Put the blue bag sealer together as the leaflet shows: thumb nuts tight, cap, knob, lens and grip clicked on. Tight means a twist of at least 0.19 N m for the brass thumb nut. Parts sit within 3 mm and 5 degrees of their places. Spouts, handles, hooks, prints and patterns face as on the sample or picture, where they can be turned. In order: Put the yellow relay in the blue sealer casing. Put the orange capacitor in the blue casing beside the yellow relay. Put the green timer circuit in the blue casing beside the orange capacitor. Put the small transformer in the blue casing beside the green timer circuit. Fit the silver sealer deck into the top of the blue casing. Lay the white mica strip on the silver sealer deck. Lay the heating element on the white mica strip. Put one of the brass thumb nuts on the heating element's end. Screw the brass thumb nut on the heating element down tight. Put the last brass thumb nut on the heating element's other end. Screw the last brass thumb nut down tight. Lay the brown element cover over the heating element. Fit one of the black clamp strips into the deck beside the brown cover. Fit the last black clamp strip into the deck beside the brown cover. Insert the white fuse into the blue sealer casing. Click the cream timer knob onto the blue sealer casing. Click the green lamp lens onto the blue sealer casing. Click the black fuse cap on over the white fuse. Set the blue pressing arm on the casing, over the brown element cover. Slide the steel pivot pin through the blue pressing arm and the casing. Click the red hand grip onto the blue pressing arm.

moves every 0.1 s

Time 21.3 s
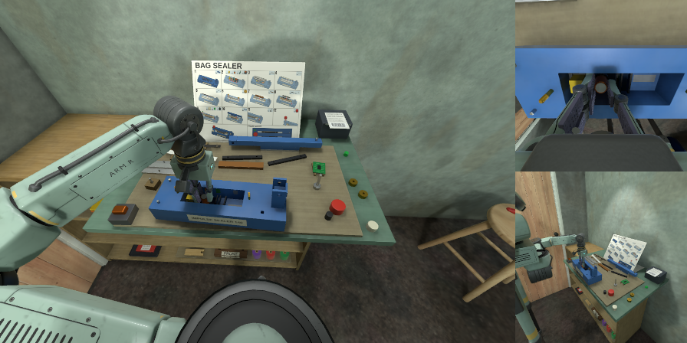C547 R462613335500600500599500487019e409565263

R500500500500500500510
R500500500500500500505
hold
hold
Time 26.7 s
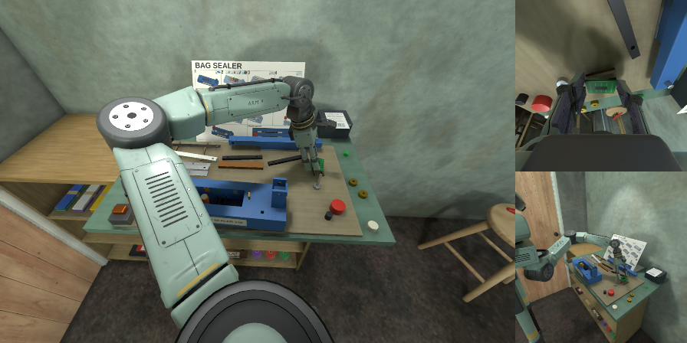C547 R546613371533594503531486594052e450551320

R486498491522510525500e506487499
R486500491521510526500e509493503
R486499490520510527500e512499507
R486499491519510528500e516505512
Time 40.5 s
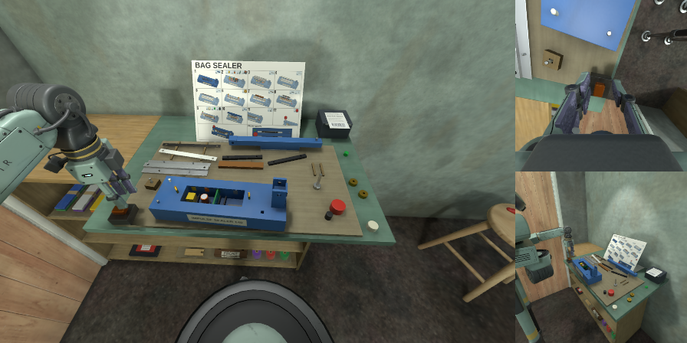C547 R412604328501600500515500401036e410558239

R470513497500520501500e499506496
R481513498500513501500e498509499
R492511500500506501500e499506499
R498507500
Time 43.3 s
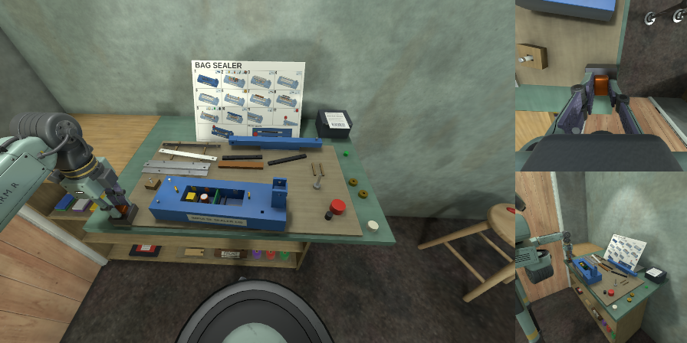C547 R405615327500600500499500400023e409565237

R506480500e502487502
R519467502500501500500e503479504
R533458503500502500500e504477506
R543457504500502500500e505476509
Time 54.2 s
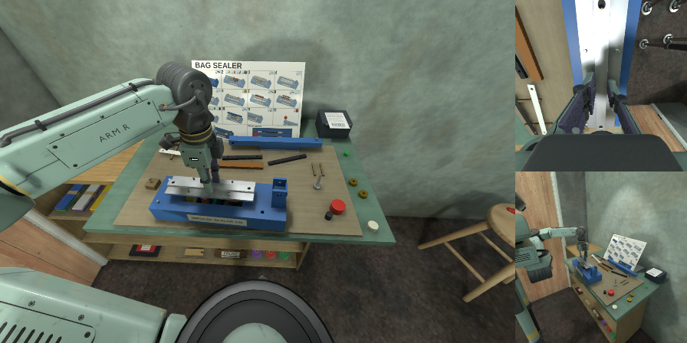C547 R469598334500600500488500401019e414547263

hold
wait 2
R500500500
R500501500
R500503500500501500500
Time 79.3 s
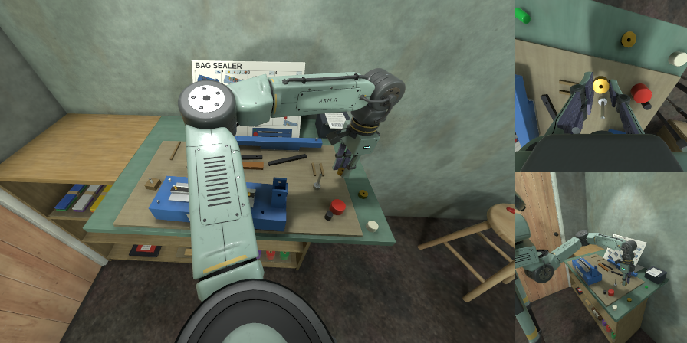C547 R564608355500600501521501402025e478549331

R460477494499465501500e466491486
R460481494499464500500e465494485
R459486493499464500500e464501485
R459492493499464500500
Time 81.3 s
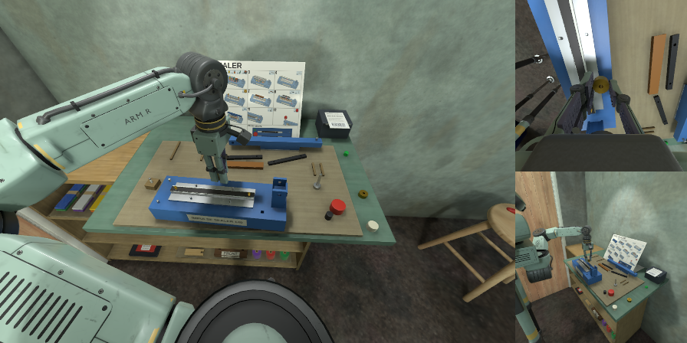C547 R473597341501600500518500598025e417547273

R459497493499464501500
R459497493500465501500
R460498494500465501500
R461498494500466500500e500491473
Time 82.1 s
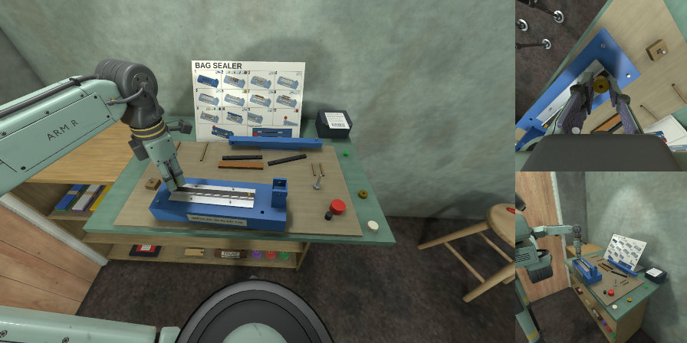C547 R444598337501600500435500576025e414543252

R497507499
R500505500
hold
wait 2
R500500500
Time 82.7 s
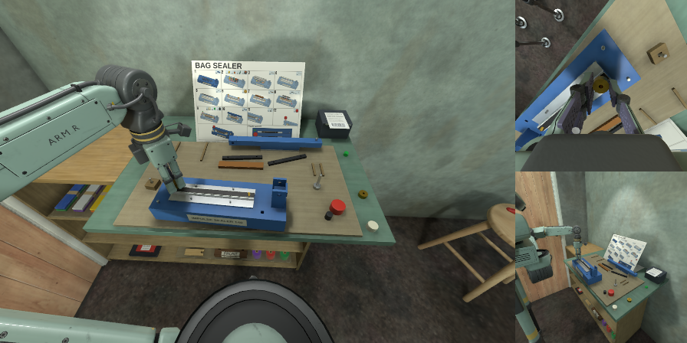C547 R444600337501600500434500576025e414544252

R499501500
R499504500
R500507500
hold
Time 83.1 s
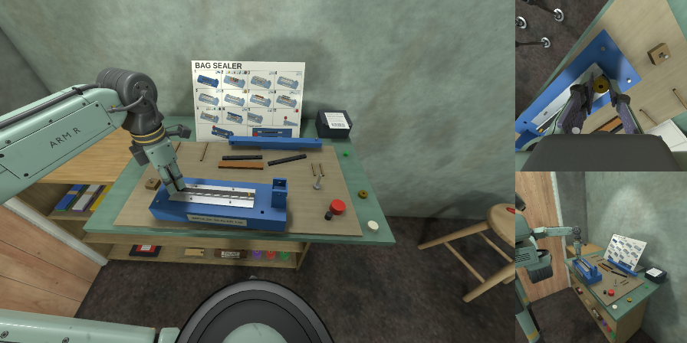C547 R444601337501600500435501576025e414545252

R500502500
hold
hold
R500501500500522500504e498506501
R500501500500544500500
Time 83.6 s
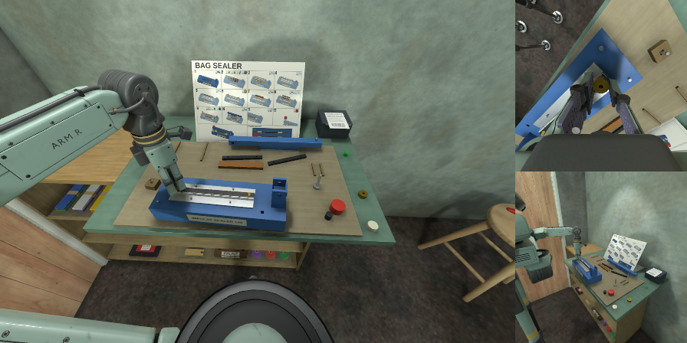C547 R444602337501600500445500583025e413546252

R500501500500552500500
R500501500500554500500e493520504
R500501500501555500500
R500501500501553500500e495519503
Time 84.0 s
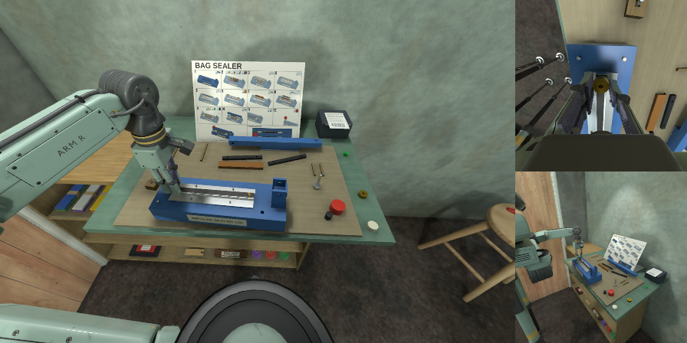C547 R444602337500600500520500598025e410555254

R500501500500554500500e497512503
R500501500500553500500e500500499
R499501500501553500500e500502500
R499501500500553500500e500500500
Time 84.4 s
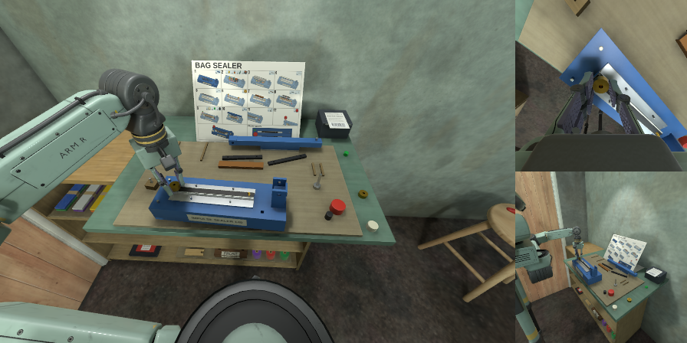C547 R444602337500600500585500553025e410557255

R500501500500553500500e500499499
R500501500501553499500e499506501
R500501501500553499500e500500500
R500501501500553500500e500500500
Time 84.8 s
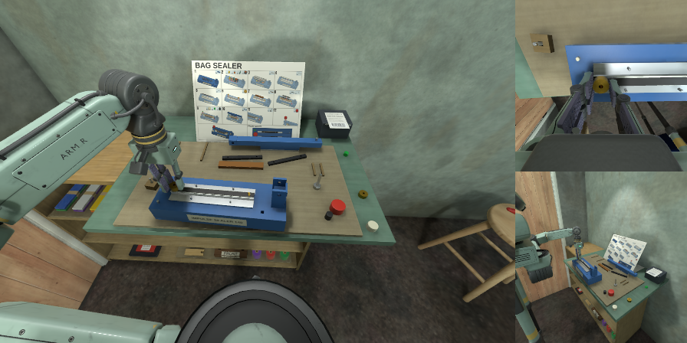C547 R444602337500600500597500476025e410557255

R500501501501553500500e500500499
R500501501500554499500e500499499
R500501501500554499500e499504501
R500501501500554499500e500499499
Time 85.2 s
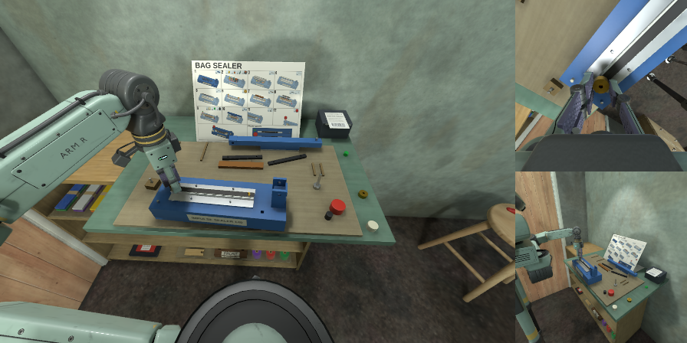C547 R444602337500600500550500414025e410557255

R500501501500553499500e500499499
R500501501500553500500e499504502
R500501500500554500500e500500500
R500501500500554499500e499503499
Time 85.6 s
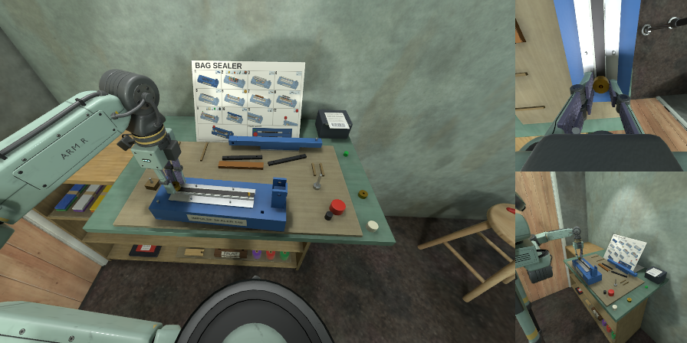C547 R444602337500600500473500404025e410557255

R500500500500553499500e501497499
R500500500500553500500e500499499
R500500500500553500500e499504501
R500500500500554500500e500499500
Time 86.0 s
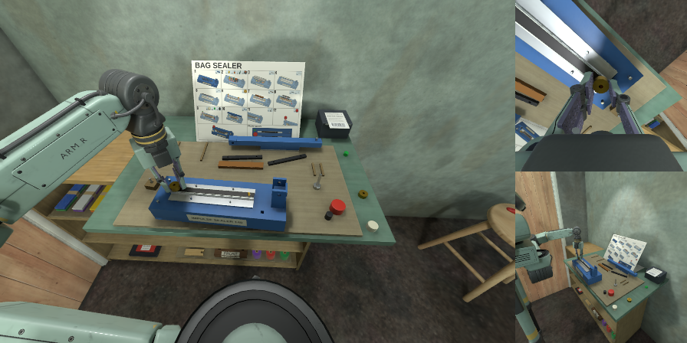C547 R444602337500600500412500452025e410557255

R500500500500553500500e500500500
R500500500500549500500
R500500500500531499500
R500500500500511499500
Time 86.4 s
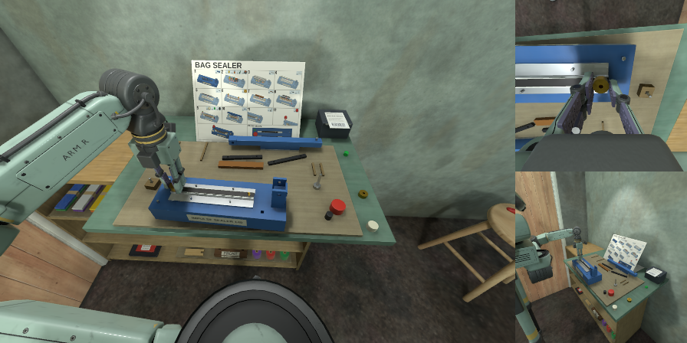C547 R444602337500600500401500516025e409560256

R500500500500502500500e500498499
Re500497498
hold
R500500500500498500510
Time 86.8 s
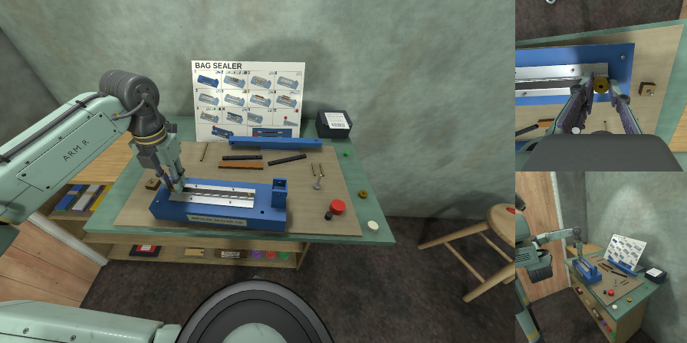C547 R444602337500600500402500518025e409560256

R500500500500488500506
R500500500500476500500e501494497
R500500500500463500500e503486495
R500500500500452500500
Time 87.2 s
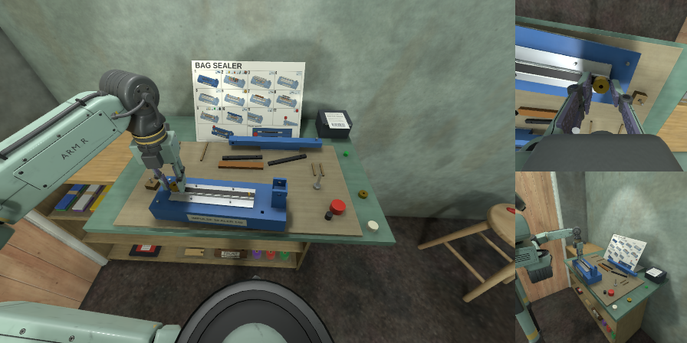C547 R444602337500600500401500484031e410556255

R500500500500446500500e505482495
R500500500500446500500
R500500500500445500500e506480495
R500500500500445500500e504487497
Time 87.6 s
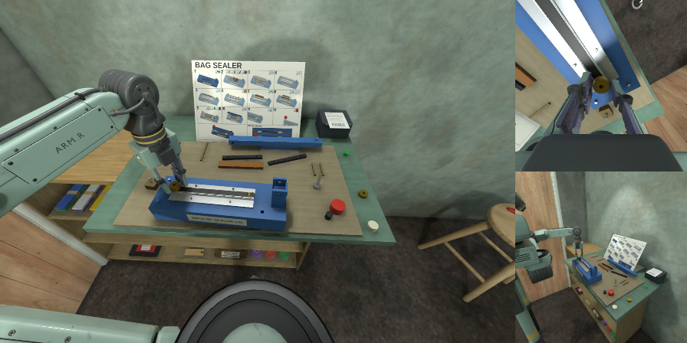C547 R444602337500600500444500417031e412549253

R500500500500446500500e501496498
R500500500500445500500
R500500500500446500500e500500500
R500500499500446500500e500501500
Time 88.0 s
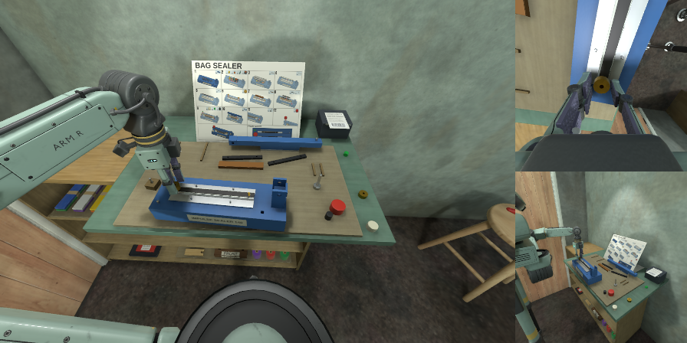C547 R444602337500600500522500402031e413547252

R500500500500445500500e499504501
R500500500500446500500
R500500500500445500500e500501502
R500500500499445500500
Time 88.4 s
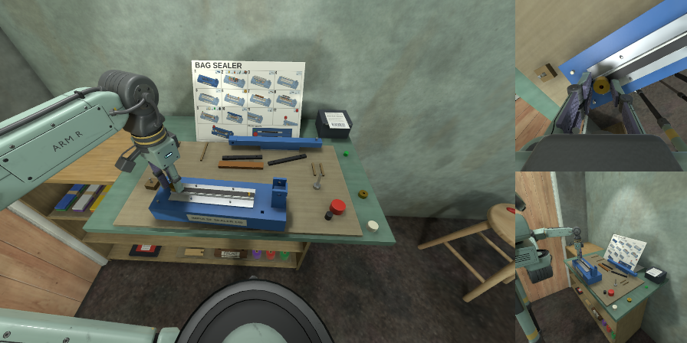C547 R444602337500600500586500450031e413547252

R500500500500446500500e499503501
R500500500500445500500
R500500500500445500500e498505500
R500500500500446500500
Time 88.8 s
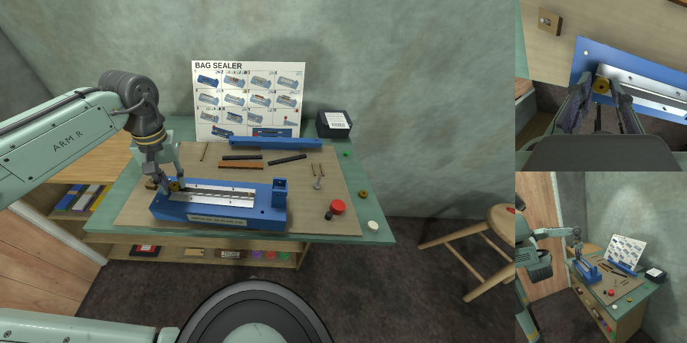C547 R444602337500600500596500528031e413548252

R500500500500445500500e500500500
R500500500500446500500e501498500
R500500500500446500500e499502500
R500500500500446500500e500501500
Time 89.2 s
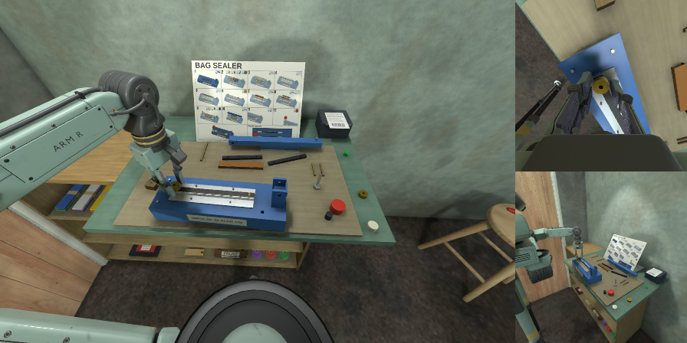C547 R444602337500600500544500590031e413548252

R500500500500445500500
R500500500500445500500e500500500
R500500500500446500500
R500501500500448500500
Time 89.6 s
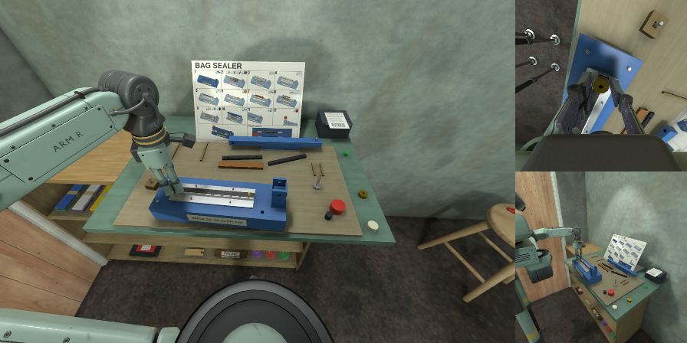C547 R444602337500600500464500593031e413546252

R500500500500457500500e501497499
R500499500500473500490e498506501
R500500500500506500500
R500500500500538500500
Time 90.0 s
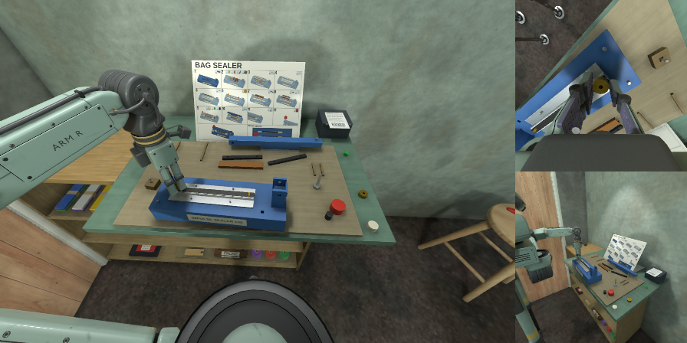C547 R444602337500600500435500576026e413547252

R500500500500553500500e493520505
R500500500500555500500
R500500500500554500494e495519505
R500500500500556499500e496517504
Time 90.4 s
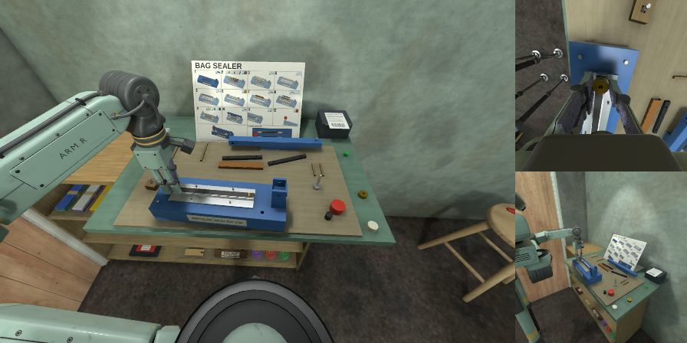C547 R444602337500600500511500599025e410556254

R500500500500555499500e500501500
R500500500500555500500e500500500
R500500500500554500500e500499500
R500500500500555500500e500498499
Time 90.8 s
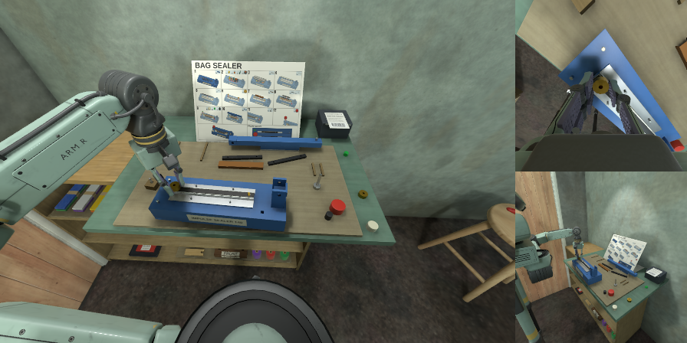C547 R444602337501600500580499559025e410557255

R500500500501555500500e500501499
R500500500501556500500e501497498
R500500500500556500500
R499500500500555500500e499502500
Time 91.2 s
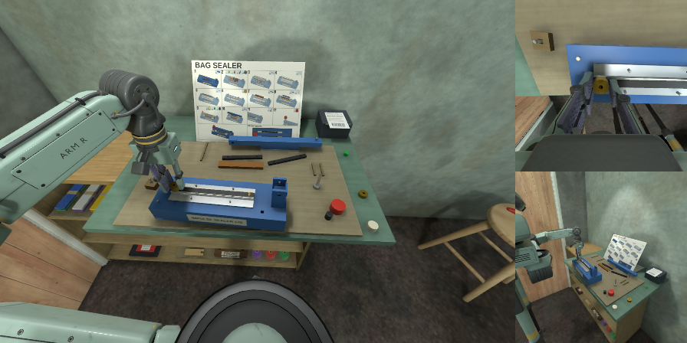C547 R444602337500600500598500480025e410558255

R499500500500554500500e500497498
R499500500500555500500e500500500
R499500500500555500500e501497499
R499500500500555499500e500501500
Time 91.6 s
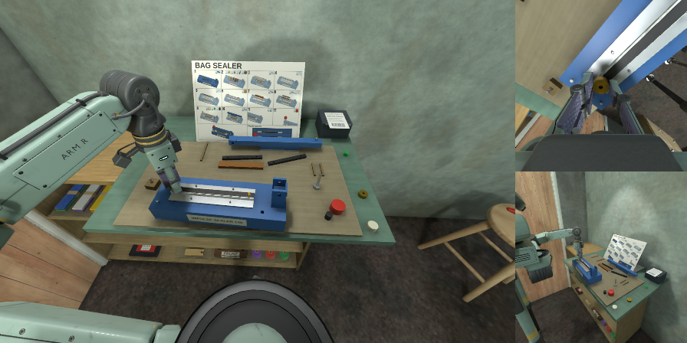C547 R444602337500600500551500414025e410557255

R499500500500555499500e500501500
R499500501500556500500e500499500
R500500501500554500500e500500502
R500500501500555500500e500497499
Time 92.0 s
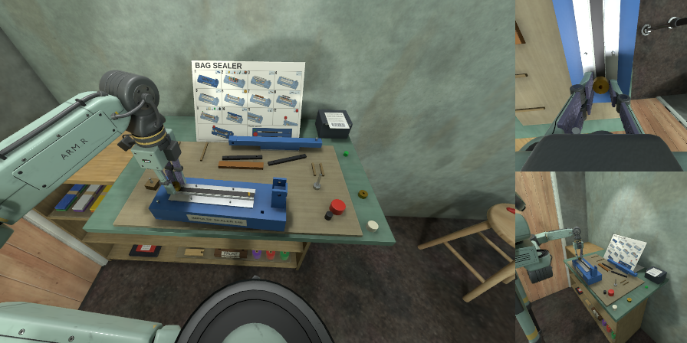C547 R444602337500600500472500404025e410557255

R500500501501556500500e500501500
R500500501501556500500e500501500
R500500501500556500500e500500500
R500500501500555499500e499505502
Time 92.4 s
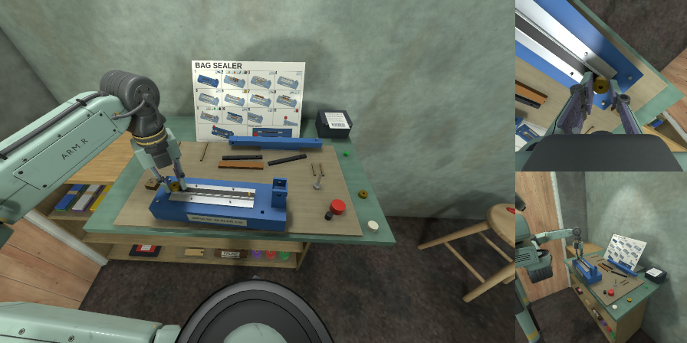C547 R444602337500600500411500455025e410557255

R500500501500556499500
R500500501501551499500e497516504
R500500500501532499500
R501500500501512500500
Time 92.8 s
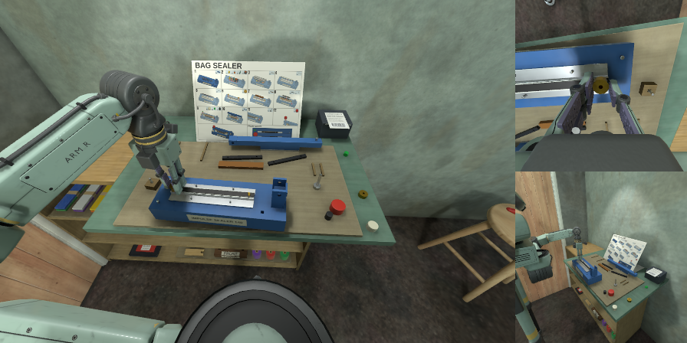C547 R443602337500600500403500523025e409562256

hold
hold
R500500500500488500510
R500500500500475500506
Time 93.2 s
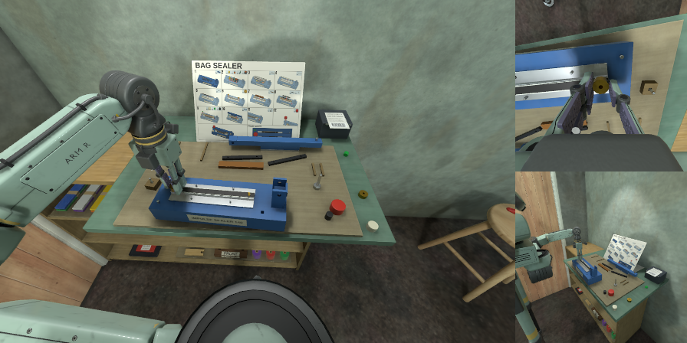C547 R444602337500600500402500518025e409562256

R500500500500461500500e503486497
R500500500500450500500
R500499500500446500500e504482495
R500500500500446500500e505480495
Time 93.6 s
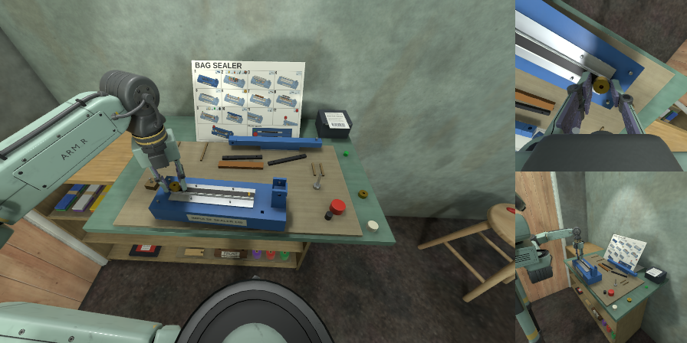C547 R444602337500600500412500452031e410556255

R500500500500445500500
R500500500500445500500e506480495
R500500500500445500500
R500499500500444500500e502493498
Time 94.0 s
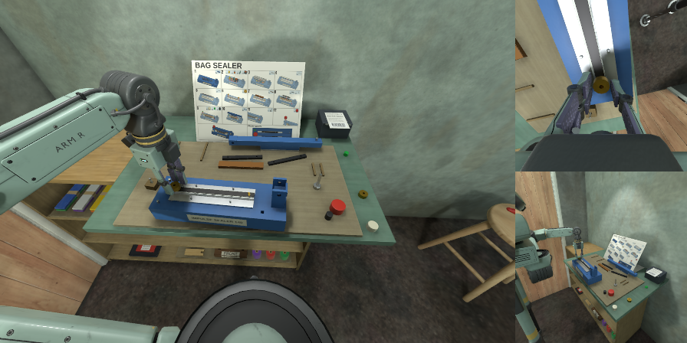C547 R444602337500600500476500403031e413548253

R500500500500445500500
R500500500500446500500e500499499
R500500500500445500500e500500499
R500500500500445500500e499503500
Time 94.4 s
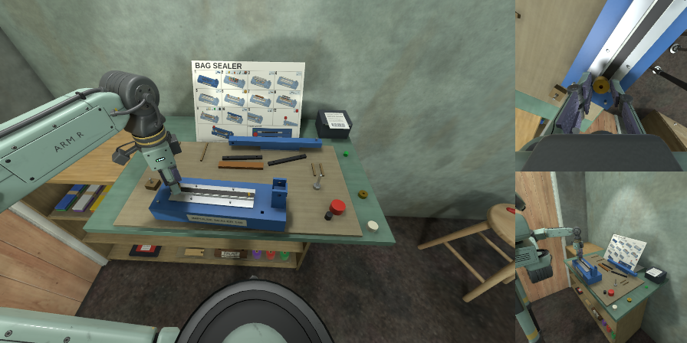C547 R444602337500600500556500417031e413547252

R500500500500445500500
R500500500500445500500e499502500
R500500500500445500500e499503500
R500500500500444500500
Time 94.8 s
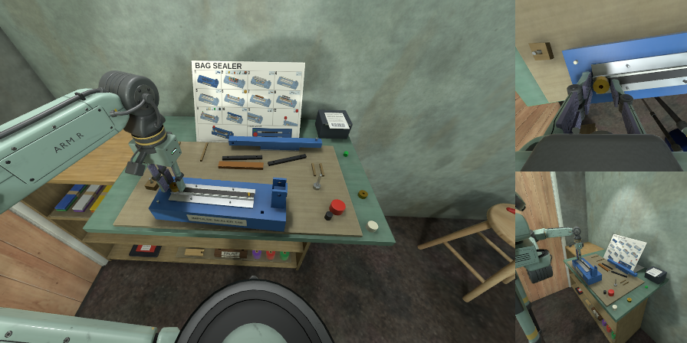C547 R444602337500600500599500485031e413548252

R500500500500445500500e501498500
R500500500500444500500e499502500
R500500500500446500500e499503501
R500500500500446500500e500500500
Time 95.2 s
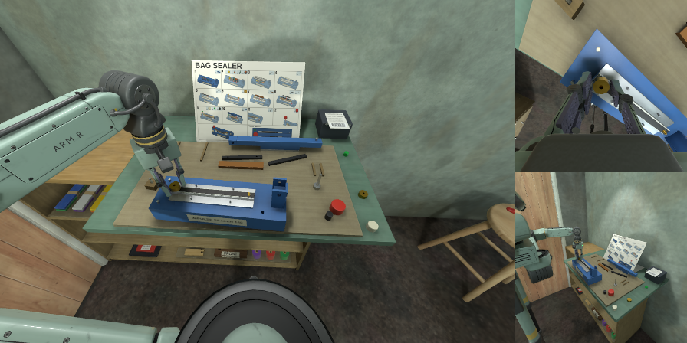C547 R444602337500600500578500563031e413547252

R500500500500446500500e499503500
R500500500500445500500e500500500
R500500500500445500500e499502500
R500500500500445500500
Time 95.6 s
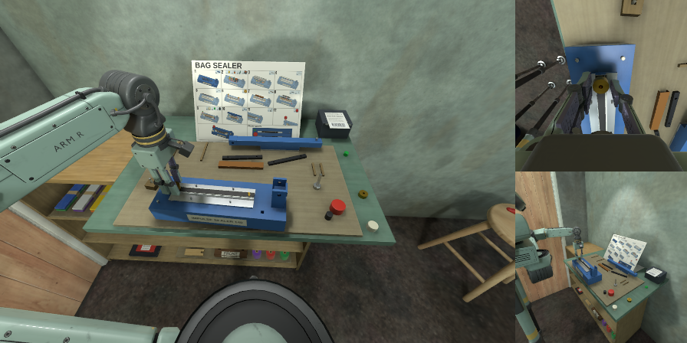C547 R444602337500600500506500600031e413548252

R500500500500446500500e500500500
R500500500500447500500
R500500500500456499500
R500500500500473500490
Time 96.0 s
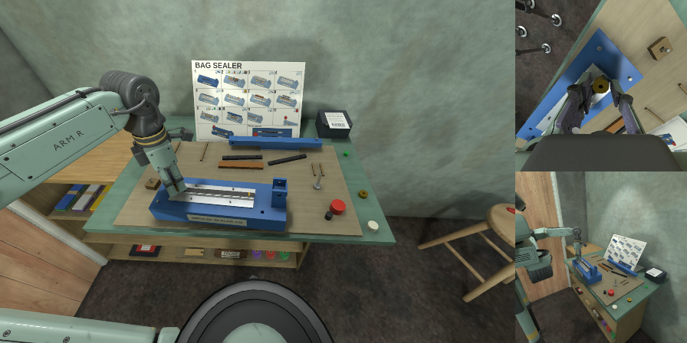C547 R444602337500600500437500577031e413545252

R500500500500506500500
R500500500500538500500
R500500500500553500500e493521504
R500500500500555500500
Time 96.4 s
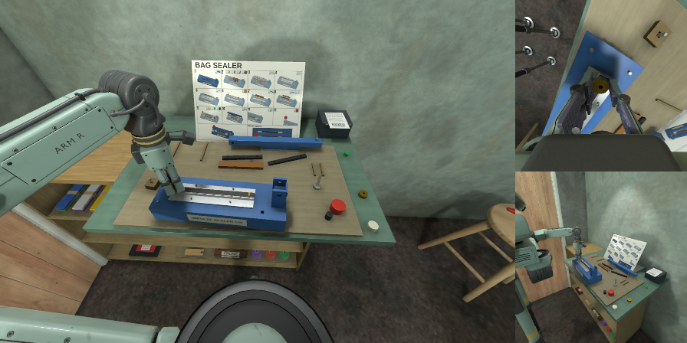C547 R444602337500600500471500596025e412550253

R500500500500555500494e494519504
R500500500500555499500
R500500500500555499500e497513504
R500500499500555500500e500500499
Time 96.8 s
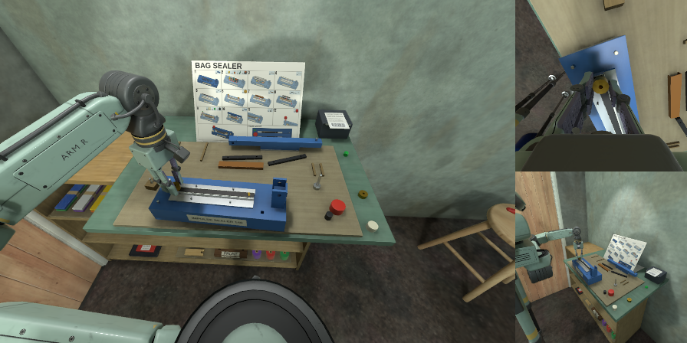C547 R444602337501600500551500586025e410558255

R500500499501555500500e500501499
R500500499500555500500e501496499
R500500500500554500500e500499499
R499500500500555500500e499504500
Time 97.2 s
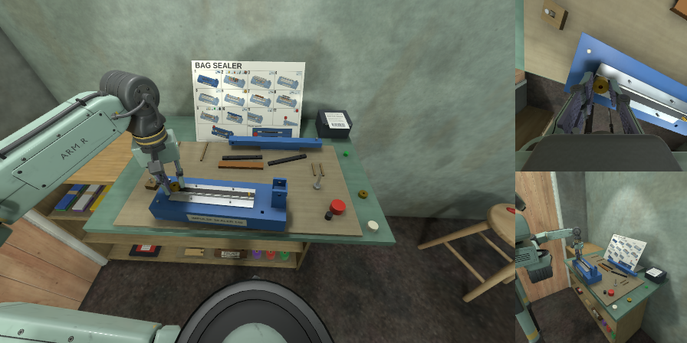C547 R444602337500600500598500521025e410557255

R499500500500555500500e500500500
R499500500500555500500e500500500
R499500500500555500500e501495498
R499500500500555499500e500500499
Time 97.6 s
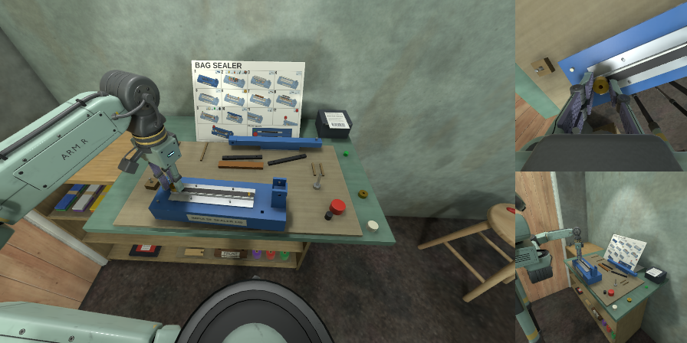C547 R444602337500600500581500441025e410557255

R499500500500555499500e499505501
R499500501500555500500e500499500
R499500501500555500500e500500502
R499500501500555500500e500498499
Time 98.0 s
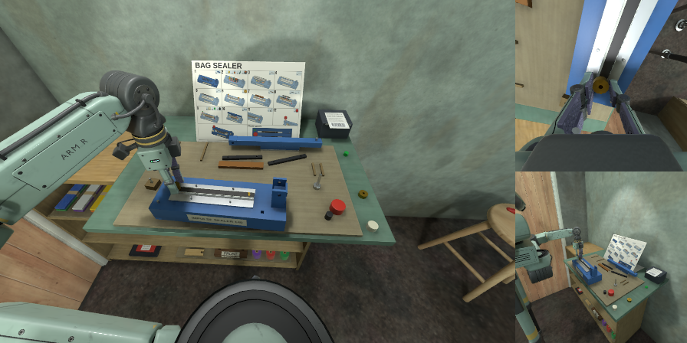C547 R444602337500600500512500401025e410558255

R499500501500555500500e500499500
R500500501500555500500e499503501
R500500501500555500500e500499500
R500500501500555499500e500501500
